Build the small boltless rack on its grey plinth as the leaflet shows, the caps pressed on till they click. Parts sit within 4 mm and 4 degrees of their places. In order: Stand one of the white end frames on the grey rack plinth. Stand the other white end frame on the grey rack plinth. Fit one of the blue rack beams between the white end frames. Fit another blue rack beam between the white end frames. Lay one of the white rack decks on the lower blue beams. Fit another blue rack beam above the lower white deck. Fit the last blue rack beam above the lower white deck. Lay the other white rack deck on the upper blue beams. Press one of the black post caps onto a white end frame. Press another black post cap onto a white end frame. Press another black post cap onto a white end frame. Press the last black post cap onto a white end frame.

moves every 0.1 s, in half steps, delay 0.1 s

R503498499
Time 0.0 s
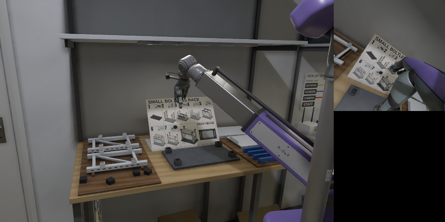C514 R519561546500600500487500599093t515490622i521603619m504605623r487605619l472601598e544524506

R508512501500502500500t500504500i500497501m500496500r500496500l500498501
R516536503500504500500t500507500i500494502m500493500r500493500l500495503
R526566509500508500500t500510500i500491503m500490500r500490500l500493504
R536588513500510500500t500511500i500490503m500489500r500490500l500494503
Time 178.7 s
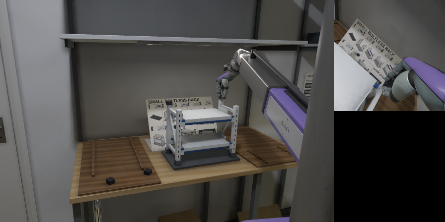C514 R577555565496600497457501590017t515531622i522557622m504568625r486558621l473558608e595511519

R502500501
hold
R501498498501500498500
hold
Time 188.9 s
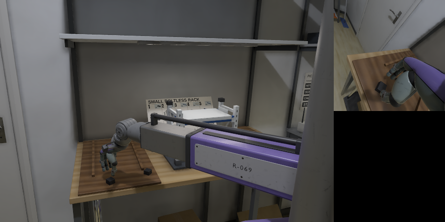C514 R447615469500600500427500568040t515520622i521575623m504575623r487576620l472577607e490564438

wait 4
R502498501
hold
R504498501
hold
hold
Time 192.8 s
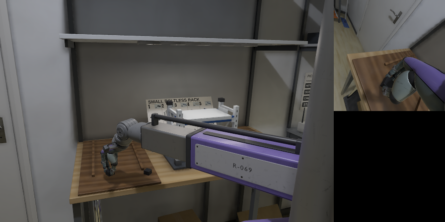C514 R447616470500600500426500568021t515530621i521567623m504566624r487561620l472562607e490564438

Rt502525490i500484496
Rt503528488i500483495m501487495
R509490505502502501500t503531486i500481495m501486495
R525474513502504501500t503532485i499479494m501484494r500498500l500499500
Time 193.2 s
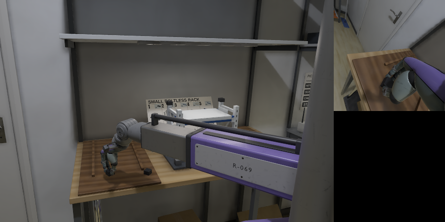C514 R447616470500600500427500568021t515530621i521567623m504566624r487561620l472562607e490564438

R545454524501506498500t503533485
R562438534501510498500t503532485
R571428539503510497500
R576424543503512497500t503529487i500481495m501485494
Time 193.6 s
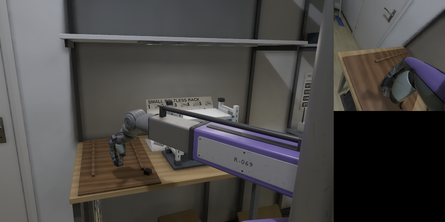C514 R459604477501600501431500572021t515530621i520567623m503566624r487559620l472561607e499554442

R574424542501512496500t502527488i500482495m501486494
R574424542501512496500t502526490i500483496m501487495
R576422543501510496500t502524490i499484496
R576422543504510495500t502523491i499485496
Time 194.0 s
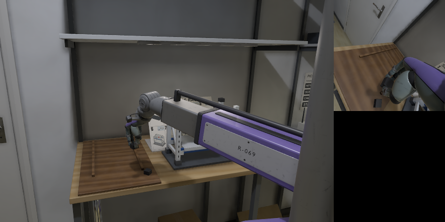C514 R474588486503600502437501578021t515530622i521567623m504566624r487559620l472561607e510541448

R574424542504512495500i499486496m501488495
R574426542501512496500t501522492i500486497
R576424543501512496500i500487497
R576422543503512497500t502525490i500485496m500487495
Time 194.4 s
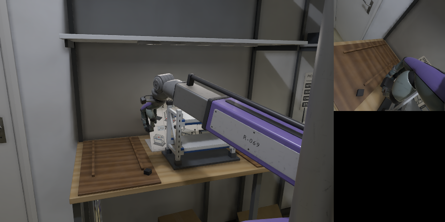C514 R489573496506600503444501583022t515529622i521566623m504566624r487559620l472561607e520528454

R577422541503512497500t502527489i499485496
R579426542501512496500
R583434541500516500500t503528488i499484496
R590444539500520506500m501487495
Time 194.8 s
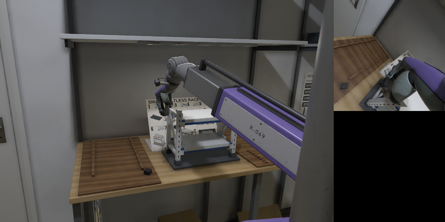C514 R505558505507600503452501588022t514529622i520566623m503565624r487559620l472561607e531516460

R583464531499520510500
R561492519499516508500
R535506510501510504500t503527489
hold
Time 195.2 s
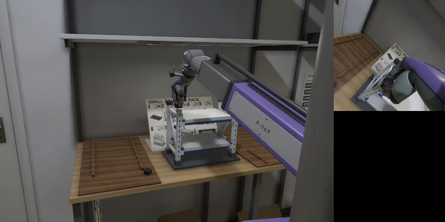C514 R518555510502600502462499593021t515530622i521566623m504566624r487559620l472561607e542513463

R504500499
Rt503526490i500485496
hold
Rt502525490
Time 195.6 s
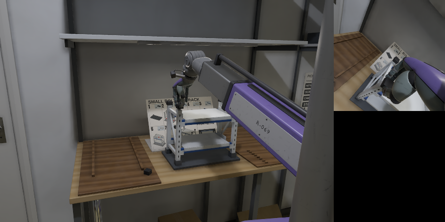C514 R518555510502600502463498593022t515529622i521566623m504565624r487559620l472561607e542514463

R502504501500502500500m501488495
R502512501500504500500
R502514501t503526489m500487495
R503514499
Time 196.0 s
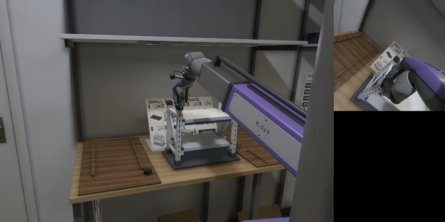C514 R518557510502600502464499593022t515529622i521566623m504566624r487559620l472561607e541515463

R503508499
hold
hold
R503504499
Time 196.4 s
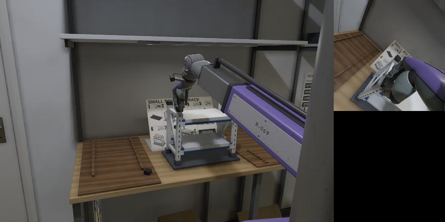C514 R518558510502600502464499593021t515529622i521566623m503565623r487559620l472561607e541517463

R503512499
R503516499
R503518499
Rt503527489i499483495
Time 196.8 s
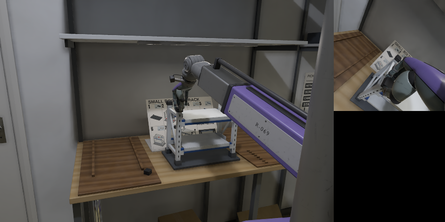C514 R518559510502600503464498593021t515530621i521567623m503566624r487559620l472561607e541518463

Rt504530487m501488496
Rt504531486i499482495m501487495
Ri500481495
R504508501t504532485m501486495
R504500501
R502494501
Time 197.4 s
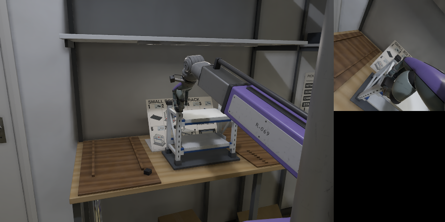C514 R518559510502600503464498593021t515530621i522567623m504566624r487559620l472561607e541518463

R503490499
R503490499t504530486i498483495m501487495
Rt503527489i498485496m501488496
Rt503524490i499486496m500489496
Rt503523491i500487497
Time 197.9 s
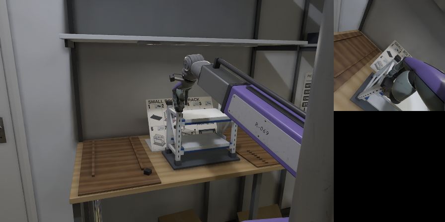C514 R518558510502600502464499593022t515530622i521567623m503566624r487559620l472561607e541517463

Rt502521492i500488497m500490496
Rt501511497i500494499m501495499
Rt500501500i499500500m501500500
Rt500500499m500501500r500501500l500501500
Rt500500499i500501500
Ri500501500m500501500r500502500l500502500
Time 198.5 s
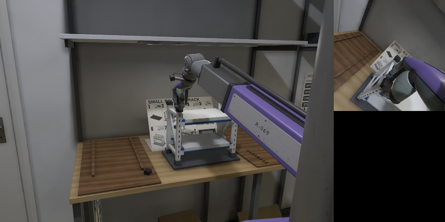C514 R518558510502600502464498593026t515528622i521569623m504568624r487559620l472562607e541516463

Rt500499500i500501500m500501500r500502500l500502500
Rt500496500i500505500m500505500r500506500l500506500
Rt500492500i500508500m500506499r500511500l501509500
Rt500494500i500506500r500512500
Rt500497500i500502500m500502499l500507500
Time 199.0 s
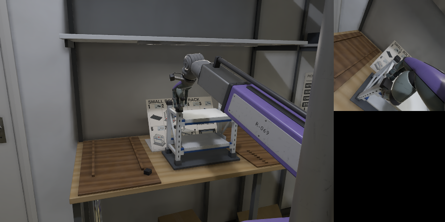C514 R518558510502600502464499593036t515522622i521575623m504573624r487568620l472569607e541516463

Ri500498500m500500499
Rt500501501i500497500l500503500
R503492499t500501500
R503478499l500501500
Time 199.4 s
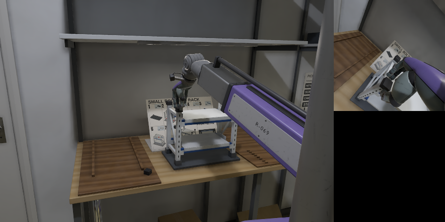C514 R518558510502600502464499593037t515521622i521574623m504573623r487574620l472574607e541516463

R504470499
R505470498
R503478497
R503488499
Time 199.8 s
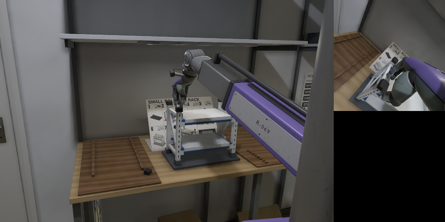C514 R518552510502600502464498593036t515522622i521573623m504573623r487574620l472575607e541511463

hold
hold
hold
R480494491504506501500t500498500i500502500m500502500r500502500l500502500
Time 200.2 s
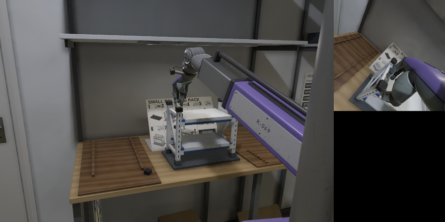C514 R518552510502600502464499593036t515522622i521573623m504573623r487574620l472575607e541511464

R453492482510512501500
R423504471512520502500
R412526466512528502500
R419556464508534503500
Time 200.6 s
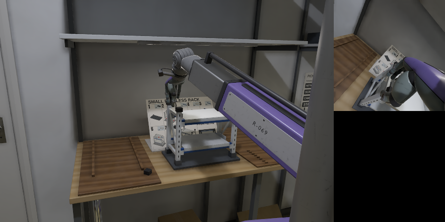C514 R504554506502600509478491597040t515520622i521575623m504575623r487576620l472577607e526514455

R441582467501538503500
R459598471497538503500
R469604474494536504500
R473606474494534504500
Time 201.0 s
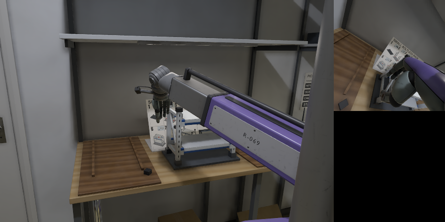C514 R493573500502600508505492600040t515520622i521575623m504575623r487576620l472577607e512531449

R473608474494536504500
R473608474492536504500
R473606474492536504500
R474604476493534502500
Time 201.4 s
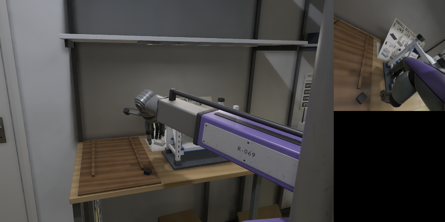C514 R487596494500600503530497595040t515520622i521575623m504575623r487576620l472577607e501548447

R476602477495532502500
R484582484497520503500
R492558491497510501500
R501528498
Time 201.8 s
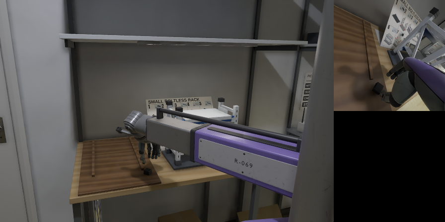C514 R484614491500600500545500589040t515520622i521575623m504575623r487576620l472577607e494563447

R503508499
hold
hold
hold
R502512501
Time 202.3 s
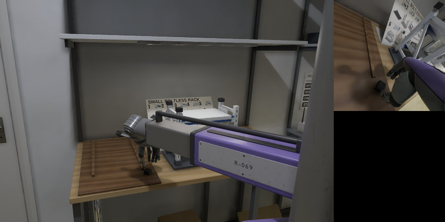C514 R484615491500600500545500589040t515520622i521575623m504575623r487576620l472577607e493564447

R502528501
R502534501
R500530500
R500528500
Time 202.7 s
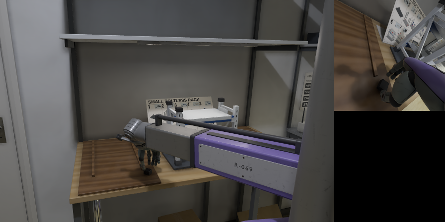C514 R484621491500600500545500589040t515520622i521575623m504575623r487576620l472577607e493570448

R503524499
R503512499
hold
R503498499
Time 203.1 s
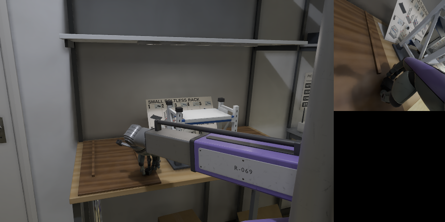C514 R483625491500600500545500589040t515520622i521575623m504575623r487576620l472577607e493573448

Rt500504500i500494500m500497500r500496500l501496500
Rt500507500i500491500m500493500r500492500l501492500
Rt500510500i500488499m500490500r500489500l500490500
Rt500511500i500493499m500489500r500494500
Rt500500501m500495500r500494500l500494500
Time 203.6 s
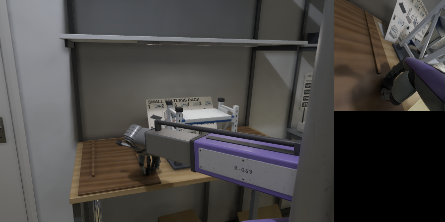C514 R483625491500600500545500589025t515527622i521566623m504568623r487567620l472569607e493573448

Rt501507498i500496499m500499499r500495500l500495500
Rt503525490i500486497m501494497
Rt505540479i499478493m501490495
Rt506542476i499474491m501487495
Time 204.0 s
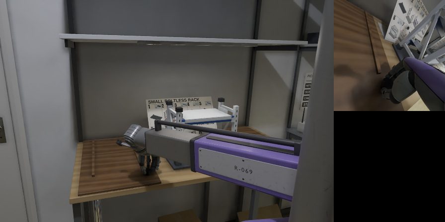C514 R483625491500600500545500589022t515529622i521566623m504567623r487561620l472563607e493573448

Ri499471490m500484494r500499500
R503488499t506539478l500499500
R503468499t505537480r500499500
R503452499t504533483i500474492m501485494
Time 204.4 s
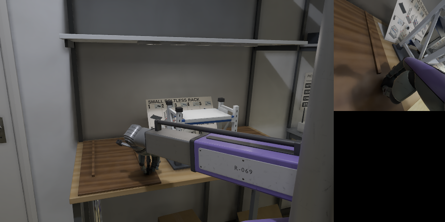C514 R483625491500600500545500589021t515532621i520567623m503568623r487560620l472562607e493572447

R502448501t503528487i500478494m501487495
R502462501t503524490i500481495m501488496
R503482499t502521492i500483496m501489496
R501494498t501518493i500484496m501490497
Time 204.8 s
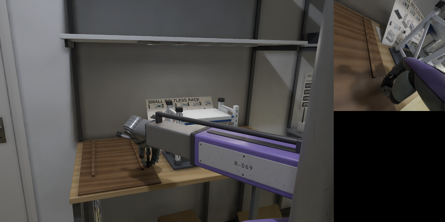C514 R484616491500600500545500589021t515531621i521567623m504567623r487560620l472562607e493564448

Rt501517494i500483496m501491497
Ri499484496
R507496498t503526489i499481495m500490496
R520482496502494501500t503529487m500490496
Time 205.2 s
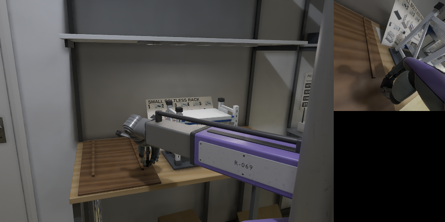C514 R483615491500600500545500589022t515529622i521565623m504566623r487560620l472562607e493564447

R535462495506488502500t504532486i499479494m500488496r500499500l500499500
R555442494508480501500i499478494r500498500l500498500
R570428492510476501500
R582422494512472502500t503530487i499479494
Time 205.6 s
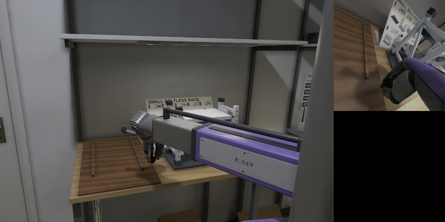C514 R490609491499600503538498592021t515529622i521565623m504566623r487559620l472561607e502559444

R585422500511472504500t503528488i499482495m500490496
R585424504510474501500t503525490i499484496m500491497
R587428507508476501500t503522492i500486497
R587430511508476501500t502521493i500487497m501492497
